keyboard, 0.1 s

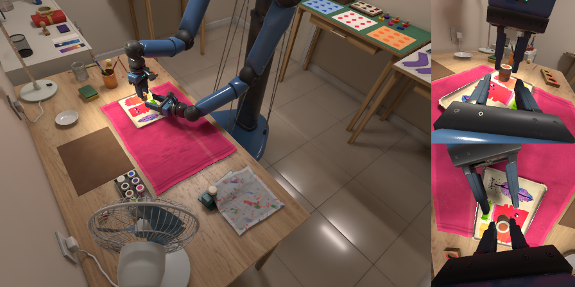R -302 800 972, 0 100 0, -46 0 -89, 29. L -264 827 951, -90 7 43, 43 0 90, 51. Base. Camera 1656, 4 76 64, 100 -5 0

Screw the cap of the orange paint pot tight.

R> a1 s1 q1 x4 L> a1
